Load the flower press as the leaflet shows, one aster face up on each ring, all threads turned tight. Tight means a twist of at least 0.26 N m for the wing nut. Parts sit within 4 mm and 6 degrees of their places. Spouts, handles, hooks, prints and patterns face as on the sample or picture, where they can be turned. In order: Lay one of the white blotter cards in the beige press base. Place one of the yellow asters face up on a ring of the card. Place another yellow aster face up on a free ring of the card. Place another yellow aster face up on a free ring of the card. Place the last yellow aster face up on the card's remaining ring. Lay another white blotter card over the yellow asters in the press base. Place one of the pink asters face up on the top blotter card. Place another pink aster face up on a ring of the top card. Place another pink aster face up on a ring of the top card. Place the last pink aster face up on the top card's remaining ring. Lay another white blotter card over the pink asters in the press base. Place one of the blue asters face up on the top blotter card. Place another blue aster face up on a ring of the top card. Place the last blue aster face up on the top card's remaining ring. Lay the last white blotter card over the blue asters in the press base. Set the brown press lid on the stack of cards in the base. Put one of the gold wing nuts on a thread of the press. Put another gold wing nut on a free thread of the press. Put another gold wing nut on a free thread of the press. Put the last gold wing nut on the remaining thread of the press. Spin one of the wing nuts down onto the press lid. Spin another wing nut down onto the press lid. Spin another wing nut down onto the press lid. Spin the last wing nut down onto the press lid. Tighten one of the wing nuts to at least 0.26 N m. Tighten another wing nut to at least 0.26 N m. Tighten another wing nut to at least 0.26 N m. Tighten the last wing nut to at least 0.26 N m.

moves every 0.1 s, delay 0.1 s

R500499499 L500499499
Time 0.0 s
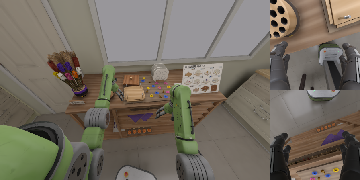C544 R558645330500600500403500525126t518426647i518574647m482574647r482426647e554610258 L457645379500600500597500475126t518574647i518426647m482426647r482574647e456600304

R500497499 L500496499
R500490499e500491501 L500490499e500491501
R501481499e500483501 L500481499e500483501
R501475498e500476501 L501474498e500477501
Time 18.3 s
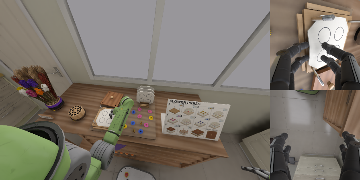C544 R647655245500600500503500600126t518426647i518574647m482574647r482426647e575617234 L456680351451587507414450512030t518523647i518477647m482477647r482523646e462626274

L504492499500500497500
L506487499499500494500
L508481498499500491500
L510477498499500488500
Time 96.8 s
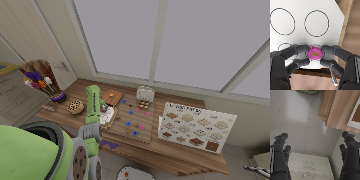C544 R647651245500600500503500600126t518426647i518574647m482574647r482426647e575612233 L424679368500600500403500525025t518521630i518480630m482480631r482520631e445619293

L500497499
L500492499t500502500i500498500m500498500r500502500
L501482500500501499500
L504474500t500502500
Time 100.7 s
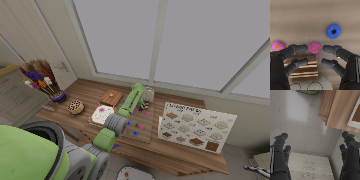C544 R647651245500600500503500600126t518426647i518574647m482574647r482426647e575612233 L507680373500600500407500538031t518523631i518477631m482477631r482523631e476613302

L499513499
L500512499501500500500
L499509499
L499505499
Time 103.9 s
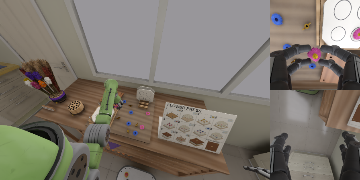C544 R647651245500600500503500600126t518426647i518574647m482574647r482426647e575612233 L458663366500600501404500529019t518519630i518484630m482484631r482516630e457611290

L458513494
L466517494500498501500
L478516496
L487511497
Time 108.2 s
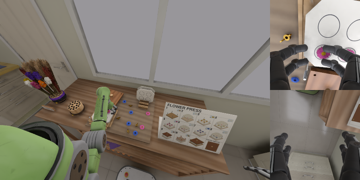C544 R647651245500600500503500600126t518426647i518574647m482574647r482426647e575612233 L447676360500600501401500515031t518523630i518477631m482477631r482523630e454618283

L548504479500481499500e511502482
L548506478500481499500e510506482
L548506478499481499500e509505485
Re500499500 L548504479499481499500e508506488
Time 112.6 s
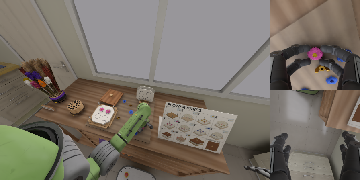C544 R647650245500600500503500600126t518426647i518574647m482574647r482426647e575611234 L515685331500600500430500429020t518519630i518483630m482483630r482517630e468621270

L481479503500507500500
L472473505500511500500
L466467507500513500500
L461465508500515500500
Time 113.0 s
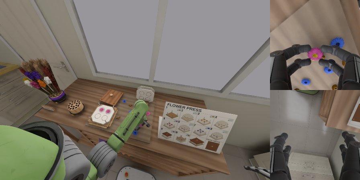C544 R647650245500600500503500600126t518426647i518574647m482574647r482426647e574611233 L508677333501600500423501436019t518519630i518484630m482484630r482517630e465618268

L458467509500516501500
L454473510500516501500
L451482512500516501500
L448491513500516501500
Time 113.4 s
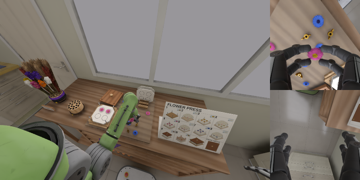C544 R647650245500600500503500600126t518426647i518574647m482574647r482426647e575611234 L492664337501600501411501454019t518519630i518484630m482484630r482517630e461614267

L446496514500515501500
L445499514500515501500
L444500513500515501500
L443500511500515501500
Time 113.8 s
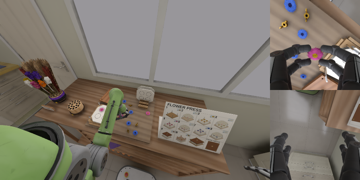C544 R647650245500600500503500600126t518426647i518574647m482574647r482426647e575611234 L470662343501600500403501475019t518519630i518484630m482484630r482517630e458615268

L443501509500515501500
L443503508500516501500
L444507508501516501500
L445511508501516501500
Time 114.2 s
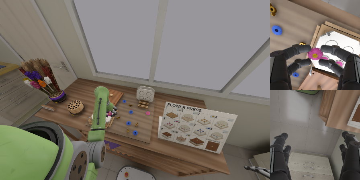C544 R647650245500600500503500600126t518426647i518574647m482574647r482426647e575611234 L447662347501600500400501497019t518519630i518484630m482484630r482517630e454617272

L448514508500515501500
L454514508500513501500
L463513507501510501500
L475509504501507501500
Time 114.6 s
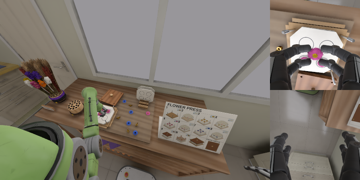C544 R647650245500600500503500600126t518426647i518574647m482574647r482426647e575611233 L427667350501600500402501518019t518519630i518484630m482484630r482517630e448621279

L486505502501504501500
hold
hold
hold
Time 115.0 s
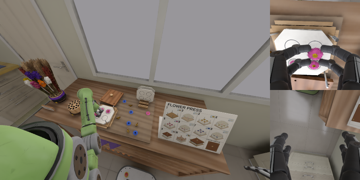C544 R647650245500600500503500600126t518426647i518574647m482574647r482426647e575611233 L419670352500600500403500525019t518519630i518484630m482484630r482517630e446623281

hold
hold
L500500499
hold
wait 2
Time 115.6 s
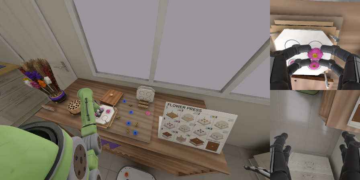C544 R647650245500600500503500600126t518426647i518574647m482574647r482426647e575611233 L420670352500600501403500525019t518519630i518484630m482484630r482517630e446623281

L500502499
L500505500
L500509500
L500512499499501500500
L500513499
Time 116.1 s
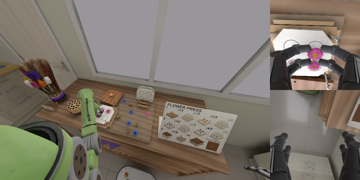C544 R647650245500600500503500600126t518426647i518574647m482574647r482426647e575611233 L420672352500600501403500525019t518519630i518484630m482484630r482517630e446624281

L500512500
L500508500
L499504499i500501500
L499501499i500499500m500499500r500499500
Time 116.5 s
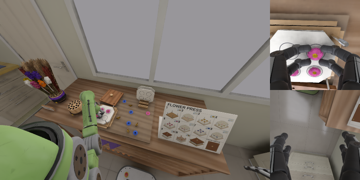C544 R647650245500600500503500600126t518426647i518574647m482574647r482426647e575611233 L420677352500600500403500526019t518519630i518484630m482484630r482517630e446626281

Lt500502500i500497500m500497500r500503500
L500500499t500503501i500495501m500495501r500505501
hold
Lr500503500
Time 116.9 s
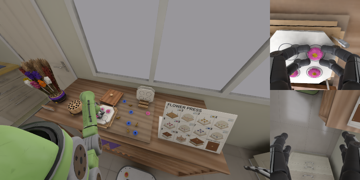C544 R647650245500600500503500600126t518426647i518574647m482574647r482426647e575611233 L420678352500600500403500526023t518520630i518481630m482481630r482519630e446626281

hold
Li500499500m500499500
hold
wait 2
L501496499
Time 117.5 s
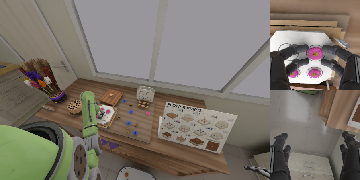C544 R647650245500600500503500600126t518426647i518574647m482574647r482426647e575611233 L420678352500600500403500526028t518522631i518478631m482478631r482522631e446626280

L503493500t500502500i500498500m500498500r500502500
L511491501
L522492501
L536495503
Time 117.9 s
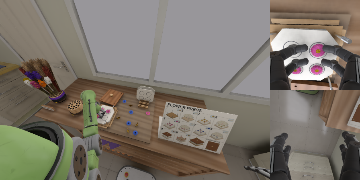C544 R647650245500600500503500600126t518426647i518574647m482574647r482426647e575611233 L423675352500600500403500526031t518523631i518477631m482477631r482523631e447625280

L547499504
L554502505
L556504505
L556504505
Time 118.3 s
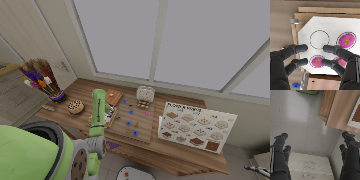C544 R647650245500600500503500600126t518426647i518574647m482574647r482426647e575611233 L443675354499600500403499526031t518524631i518476631m482477631r482524631e452624279

L556505504
L556504505
L556504505
L555503506
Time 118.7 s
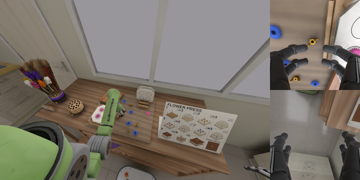C544 R647650245500600500503500600126t518426647i518574647m482574647r482426647e575611233 L466677357499600500403499526031t518524631i518476631m482477631r482524631e458624280

L554502505500499499500
L555500505
L555500505
L555500505e522496516
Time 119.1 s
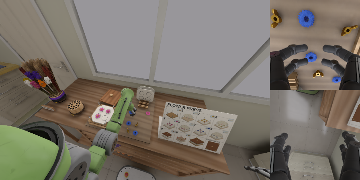C544 R647650245500600500503500600126t518426647i518574647m482574647r482426647e575611233 L486678359499600499403499525031t518524631i518476631m482477631r482524631e465622285

L555499506
L556499506
L555498505501500499500
L550499504
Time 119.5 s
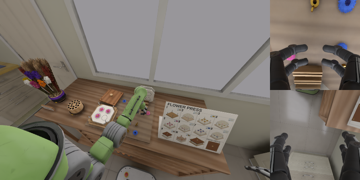C544 R647649245500600500503500600126t518426647i518574647m482574647r482426647e575610233 L513677361499600499403499525031t518524631i518476631m482477631r482524631e475618293

L543499504
L531499503
L519499501
L508499500
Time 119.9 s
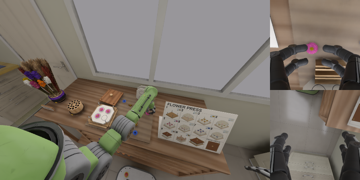C544 R647650245500600500503500600126t518426647i518574647m482574647r482426647e574610233 L529677363499600500403499525031t518524631i518476631m482477631r482524631e485613299

hold
hold
hold
hold
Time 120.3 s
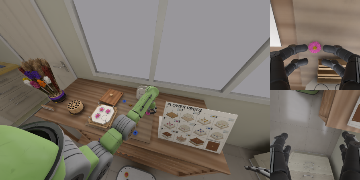C544 R647649245500600500503500600126t518426647i518574647m482574647r482426647e574610233 L531677363500600500403500525031t518524631i518476631m482477631r482524631e487613300

L498499500
hold
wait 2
L498502499
L499504498
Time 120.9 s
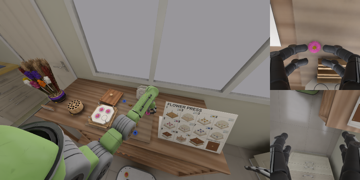C544 R647650245500600500503500600126t518426647i518574647m482574647r482426647e574610233 L530677363500600500403500525031t518524631i518476631m482477631r482524631e486613300

L499508498
L499511498
L499513499
L499513499500501500500
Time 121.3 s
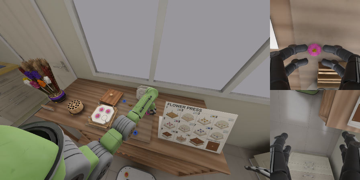C544 R647650245500600500503500600126t518426647i518574647m482574647r482426647e574610233 L530681363500600500403500525031t518524631i518476631m482477631r482524631e486614299

L499509499
L499505499
hold
hold
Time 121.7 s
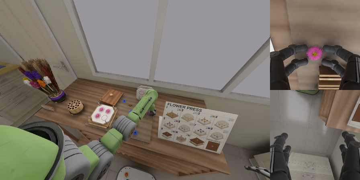C544 R647650245500600500503500600126t518426647i518574647m482574647r482426647e574610233 L530685363500600500403500526031t518524631i518476631m482477631r482524631e487615300

Lt500496500i500503500m500503500r500497500
Lt500494500i500506500m500506500r500495500
Lr500495500
Lt500500499i500502499m500502499r500498499
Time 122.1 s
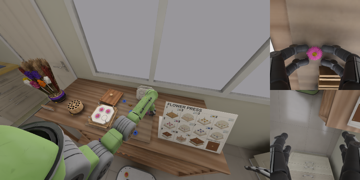C544 R647650245500600500503500600126t518426647i518574647m482574647r482426647e574610233 L530685363500600500403500526024t518519631i518480631m482480631r482521631e487615300

Lt500500499i500501498m500501498r500499499
Lt500502500i500501500m500501500r500499500
Li500503500m500503500r500498500
L498498499t500501500i500503500m500503500
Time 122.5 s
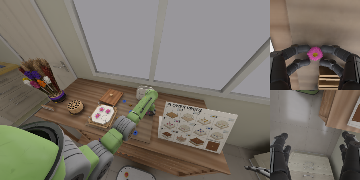C544 R647650245500600500503500600126t518426647i518574647m482574647r482426647e574610233 L530685363500600500403500526022t518519630i518482630m482482630r482519630e487615299

L497496499t500499500i500501500m500501500r500499500
L491494498t500497499i500501499m500501499r500499499
L482493497
L469492494r500498500
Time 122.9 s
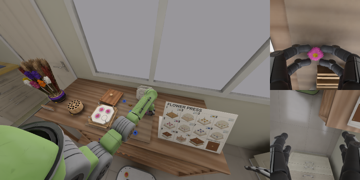C544 R647650245500600500503500600126t518426647i518574647m482574647r482426647e574610233 L528683362500600500403500526019t518519630i518484630m482484630r482517630e486615299

L458492492t500499500i500501500m500501500
L448493491
L444493491
L442493490
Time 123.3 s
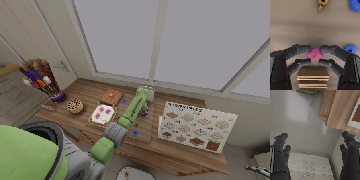C544 R647650245500600500503500600126t518426647i518574647m482574647r482426647e574610233 L511680360500600500403500526018t518518630i518484630m482484630r482516630e476619292

L442494490
L443494491
L444494491r500501500
L444493491
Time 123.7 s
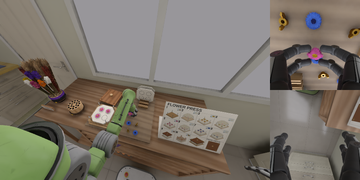C544 R647650245500600500503500600126t518426647i518574647m482574647r482426647e575610233 L488677356500600500403500526018t518518630i518484630m482484630r482516630e465621283

L443492490
L443491490
L443491490
L443491491
